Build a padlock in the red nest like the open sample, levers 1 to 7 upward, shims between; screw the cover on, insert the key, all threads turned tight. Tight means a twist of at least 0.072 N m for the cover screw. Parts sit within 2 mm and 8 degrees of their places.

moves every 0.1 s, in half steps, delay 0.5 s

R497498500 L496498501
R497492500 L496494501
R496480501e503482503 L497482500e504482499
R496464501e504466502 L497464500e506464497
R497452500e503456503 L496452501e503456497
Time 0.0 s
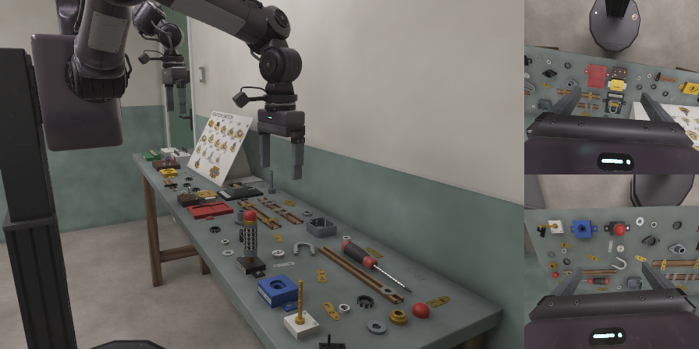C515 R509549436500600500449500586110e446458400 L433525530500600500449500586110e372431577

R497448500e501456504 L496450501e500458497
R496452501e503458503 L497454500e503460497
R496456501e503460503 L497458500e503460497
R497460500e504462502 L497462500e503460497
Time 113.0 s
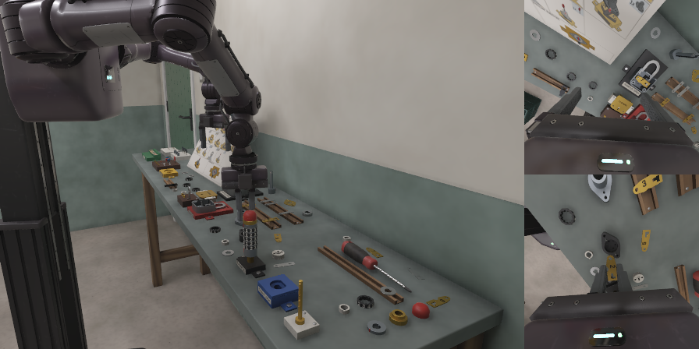C515 R486586467502600495597499523017e468475410 L455564582500600500583499445110e392472613

R432500600
R432498597
R435500595
R441504586
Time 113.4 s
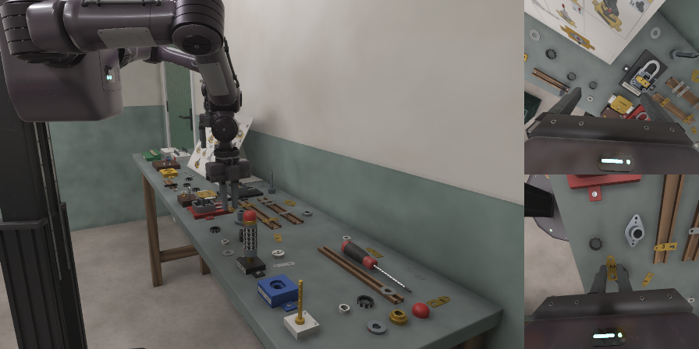C515 R475586484503600495589500545017e470476423 L455564582500600500583499445110e392472613

R453514567
R469528543
R484532521
R493526507
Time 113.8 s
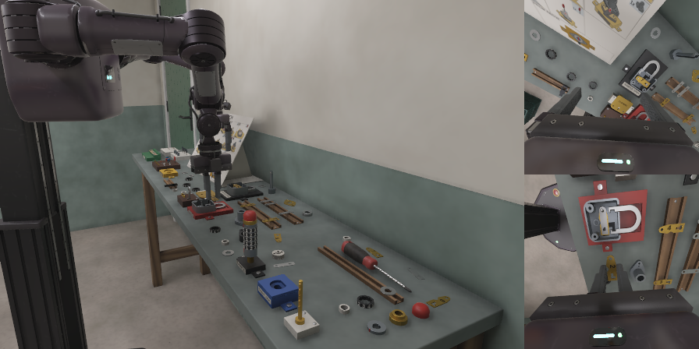C515 R460586507503600495589500545017e468481444 L455564582500600500583499445110e392472613

R497516500
R499506496
hold
hold
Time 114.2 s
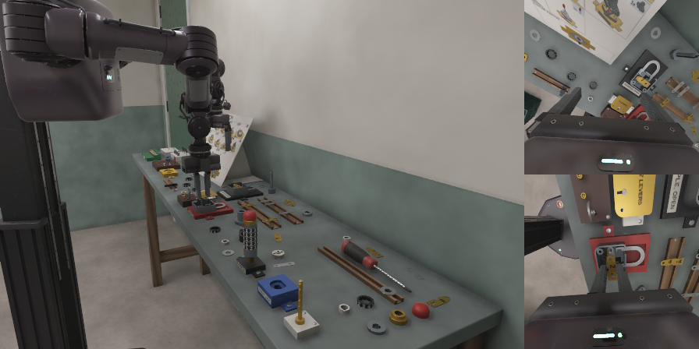C515 R452592520503600495589500545017e462487460 L455564582500600500583499445110e392471613

hold
hold
hold
R502498496
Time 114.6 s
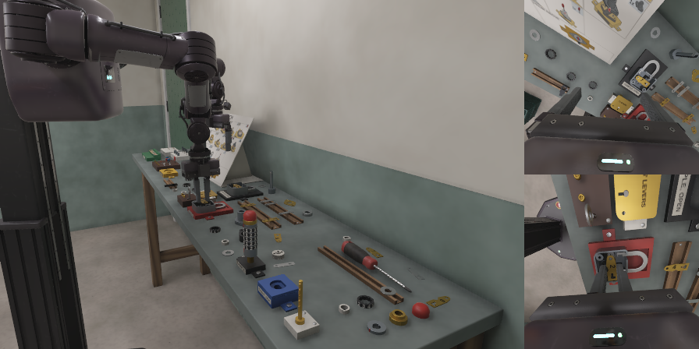C515 R451594521503600495589500545017e461488461 L455564582500600500583499445110e392471613

hold
hold
hold
hold
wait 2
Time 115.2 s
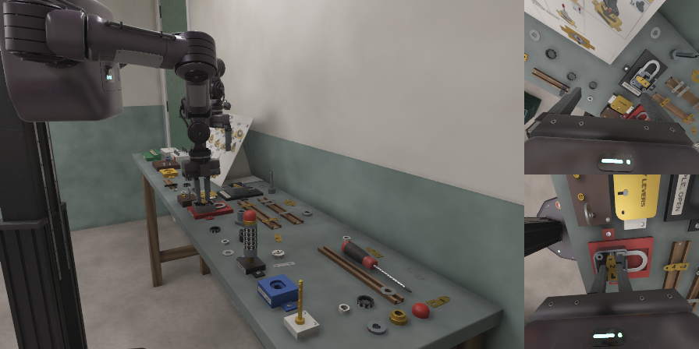C515 R452594520503600495589500545017e461488461 L455564582500600500583499445110e392471613

R497504497
R497508497499502499500
R497508497
R497506497
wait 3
R497504497501500501500e500516494
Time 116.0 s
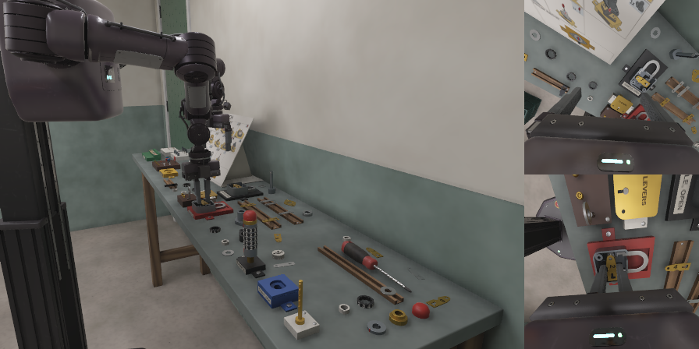C515 R452595520503600494590500544017e461489461 L455564582500600500583499445110e392471613

R497510497504500502500e503526483
R500512497506500503500e503524483
R500512497506500503500e502520487
R499510499e500514492
R497506497503500500500
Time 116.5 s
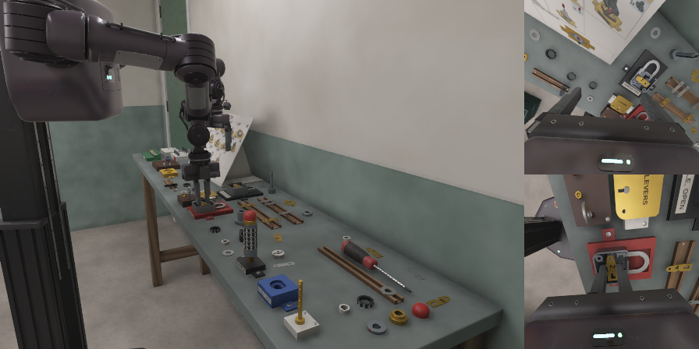C515 R452596520503600494590500544017e461489461 L455564582500600500583499445110e392471613

hold
hold
hold
R499500499500500500510
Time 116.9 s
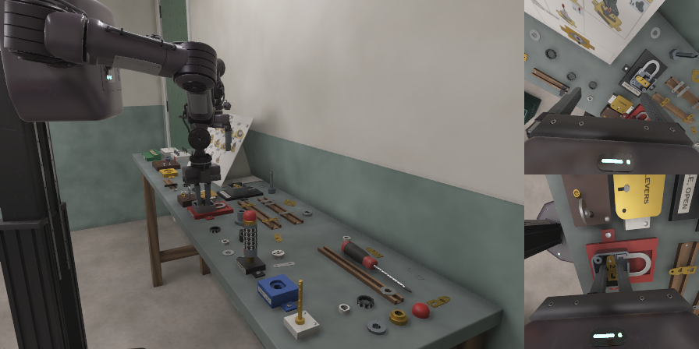C515 R452599520501600498590500544017e462495457 L455564582500600500583499445110e392472613

R499500499500500500505
hold
hold
hold
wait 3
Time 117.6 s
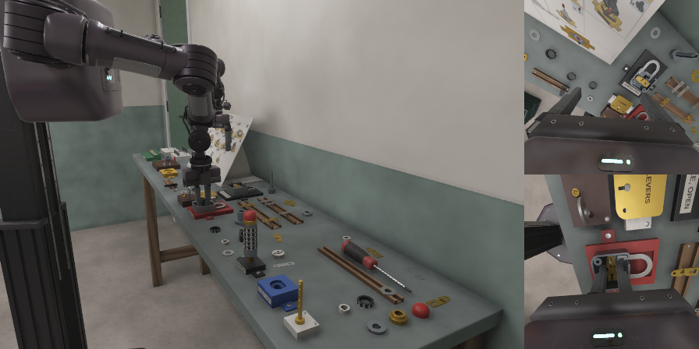C515 R452600520501600499590500544017e462495457 L455564582500600500583499445110e392472613

R497480497 L497498497500500500460
R499460496 L497498497500500500460
R502440490 L497498497500500500460
R502430482500504500500
R507436458500518500500 L499498499500500500460
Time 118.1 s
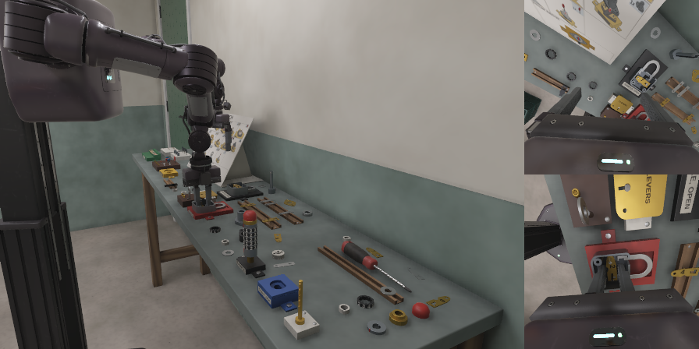C515 R452600520501600499590500544022e462495457 L455564582500600500583499445110e392472613

R510452435500530500500e523466443 L499498499501500499460
R516468418500542500500e522462430 L499496496501500499460
R516480410500550500500 L499496496500500500460
R517486407500554500500 L497498497500500500473
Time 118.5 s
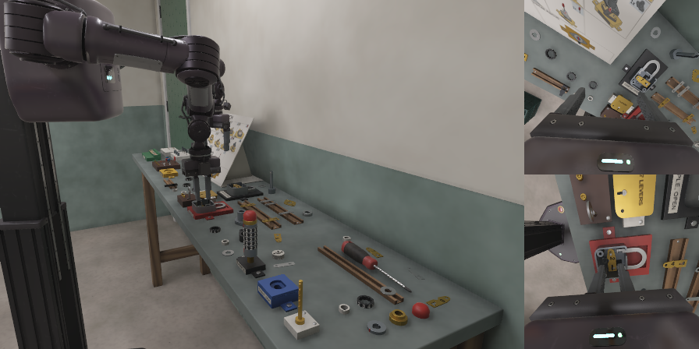C515 R452588518501600499590500543022e465489453 L455564582500600499583499445082e392472613

R516486410500558500500e507486411
R516486413500560500500e501474419
R515486417500562500500e496480418 L497498500
R515486417500564500500e491492415
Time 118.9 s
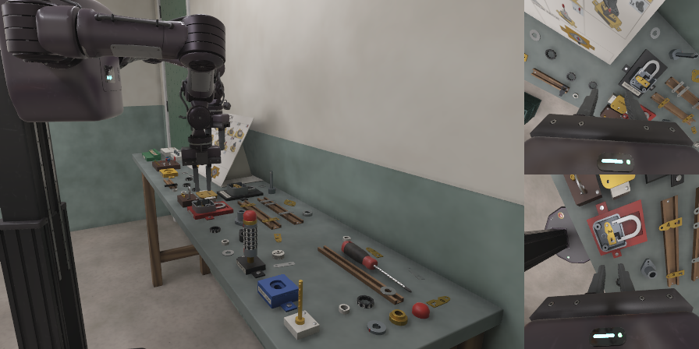C515 R456580502501600499599499514022e469482436 L455564582501600500583499445034e392471613

R515486417500564500500e484498413
R516486418500564500500e478498416
R515486420500566500500e472498419
R515486420500566500500e467496421 Le509496497
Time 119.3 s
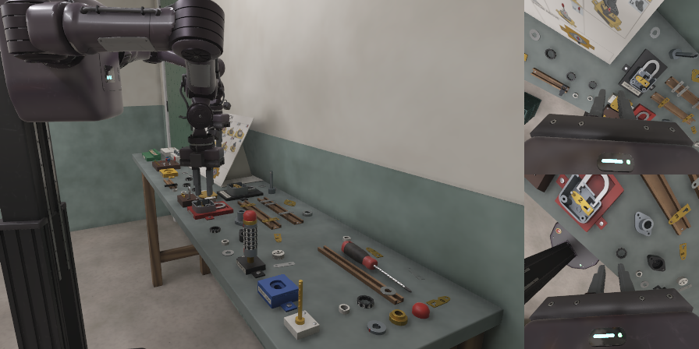C515 R459578485500600499597499474022e470479421 L455564582501600500583499445022e392472613

R515486420500566500500e461496424
R515486420500566500500e455496427 Le503502500
R515486420500564500500 L500498497
R515488417500564500500 L510504488500502500500
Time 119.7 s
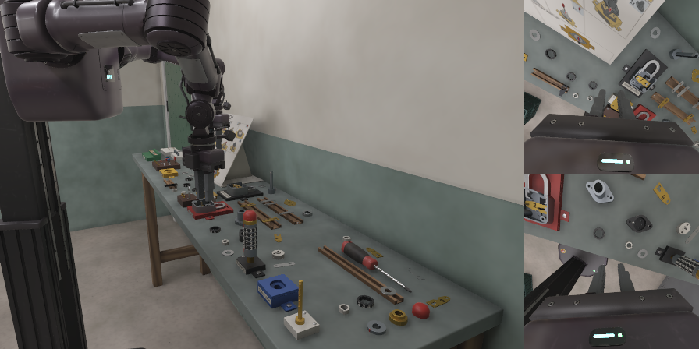C515 R463575467500600499572500431022e466478402 L455564582501600500583499445022e392471613

R515486417500564500500 L526510475501506499500e547492491
R516486416500562500500 L545520457501510499500e573492483
R518486414499560499500 L562528444501516499500e594494474
R518486411499558499500 L574534435503522497500e606500463
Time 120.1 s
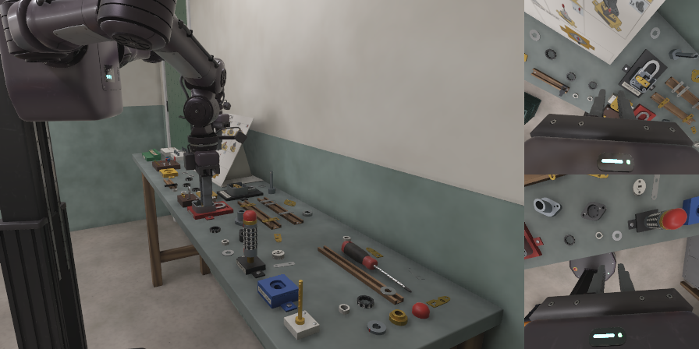C515 R466572450500600500528500404022e456477384 L455564582501600500583499445022e392471613

R516486413500554500500 L577536430502526496500e604500453
R515486417500548500500 L577536430503528494500e601504443
R513486424500540500500e457500478 L577534433504530496500
R509488437500530500500 L577534433504530496500
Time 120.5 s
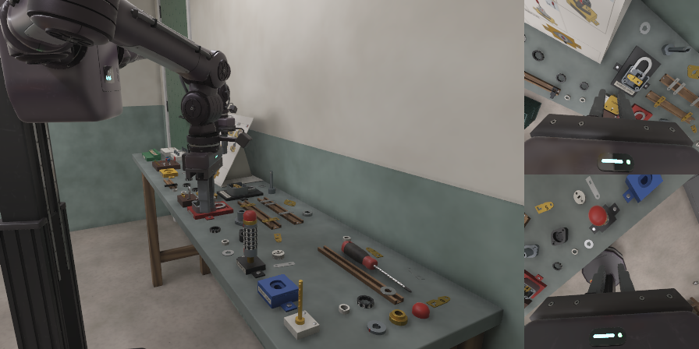C515 R471568429500600500474500403022e439477366 L465568573501600500579499438022e406470609

R508490451500522500500 L578534434503528494500
R505494468499514501500 L571536441502522496500
R502494482 L562536449502518496500
R499496493499502499500 L542538463503514497500
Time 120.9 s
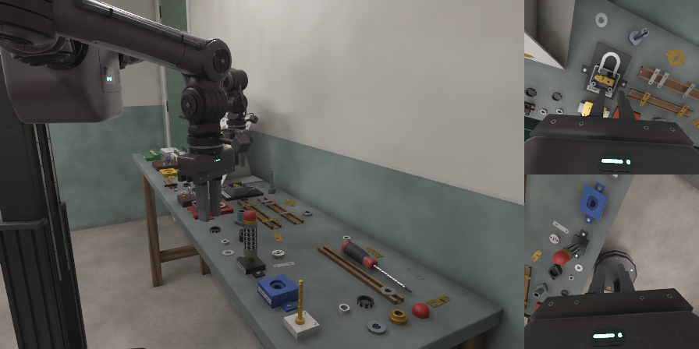C515 R474565410500600501441500420022e426477358 L482577558504600503564500423022e429471596

L525538479501508499500
L509532492500504497500
L499522501
L498508504
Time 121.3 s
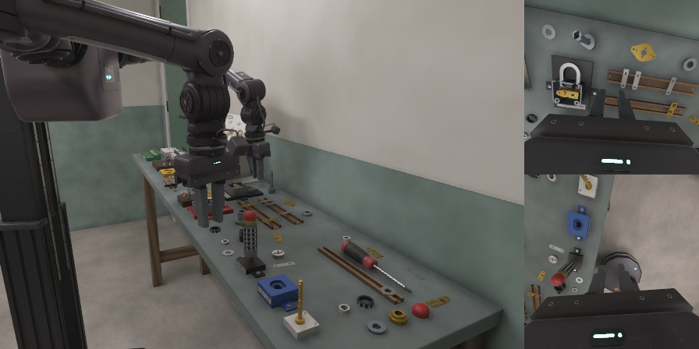C515 R476564402499600500432500427022e421477356 L499585544507600504549500413022e444476580

hold
hold
hold
hold
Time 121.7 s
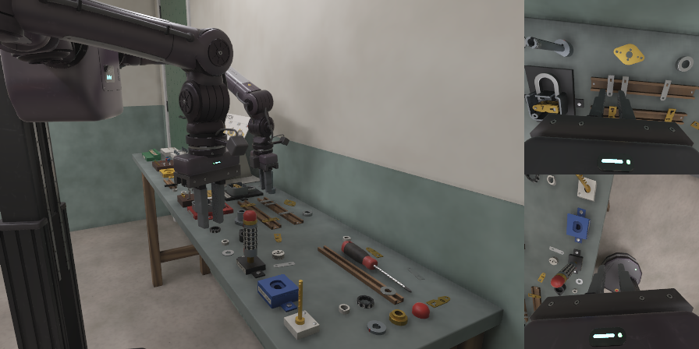C515 R476564402500600500431500427022e421477356 L502592541507600504545500411022e448480575

R498498504 L496500504
R497498506
R497498506 L496500504
hold
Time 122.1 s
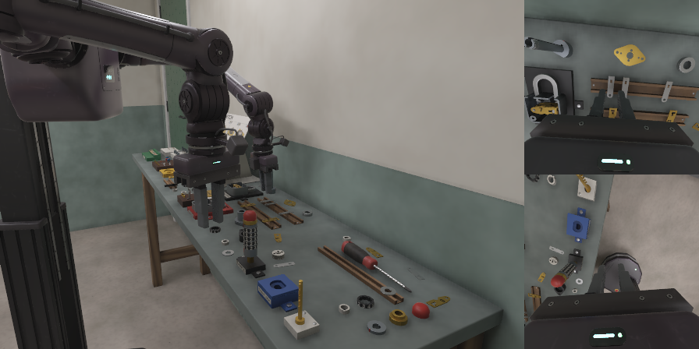C515 R476564402500600500431500427022e421477356 L502593541508600504545500411022e448481575

hold
hold
hold
hold
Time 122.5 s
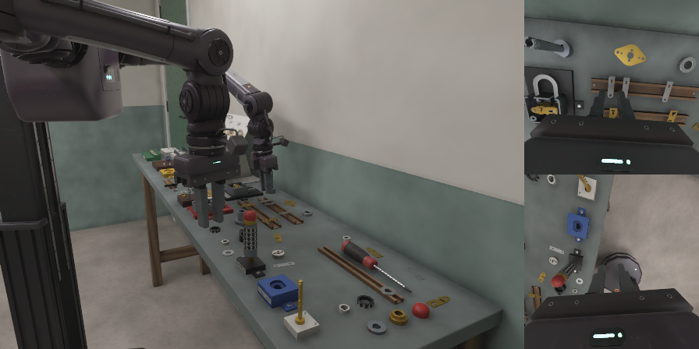C515 R476564402500600500431500427022e421477356 L502593541508600504545500411022e447481575

L501514504
L503528506
L501534504
L501530501
L500522503
L500514503
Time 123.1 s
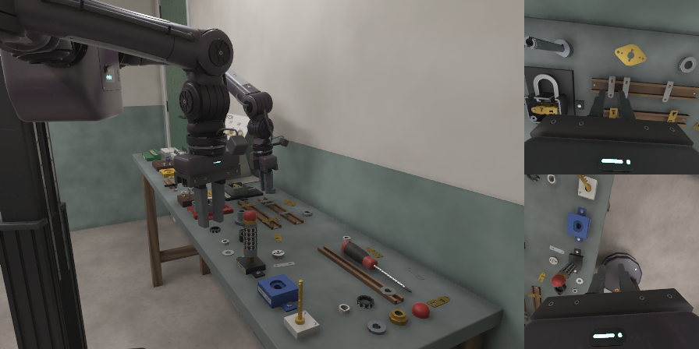C515 R476564402500600500431500427022e421477356 L502594542508600504545500411022e448481575

hold
hold
hold
L497500500499500501488
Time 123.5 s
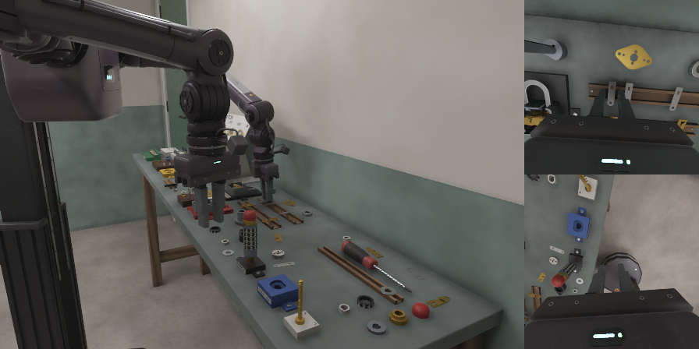C515 R476564402500600500431500427022e421477356 L503601542508600504545500411022e448486573

hold
hold
hold
hold
L499500501500500500496
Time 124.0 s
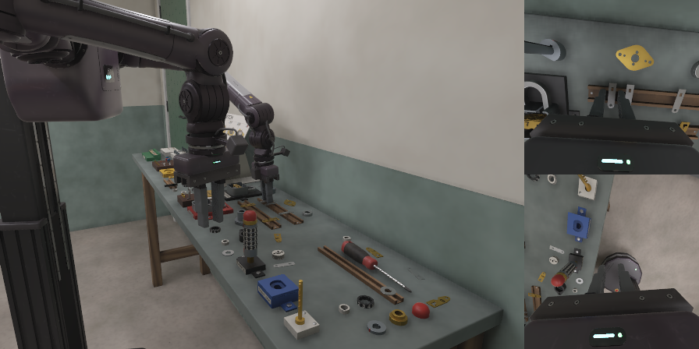C515 R476564402500600500431500427022e422477356 L503602542508600504545500411022e449486572

hold
hold
L497482503
L496464501500502500500
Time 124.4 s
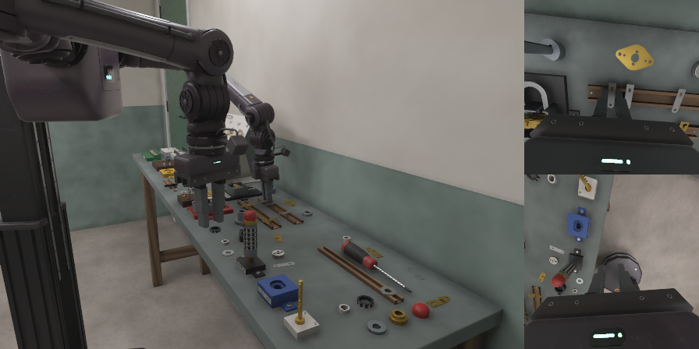C515 R476564402500600500431500427022e422477356 L503602542507600504545500411013e449486572

L490450498500506500500
L479450495500512500500
L465460489499532501500
L454474483499556501500
L448488480499572501500
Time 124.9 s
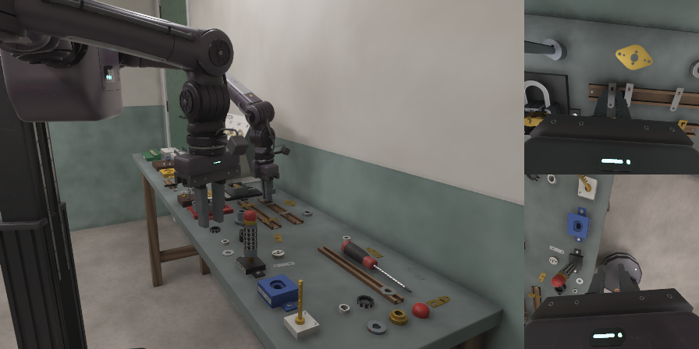C515 R476564402500600500431500427022e421477356 L503598542507600504545500410012e448484574

L447496479497580500500e487492518
L448500480497582500500e481506529
Re507496502 L450498479496584498500e478516529
L450498479496584496500e479510528
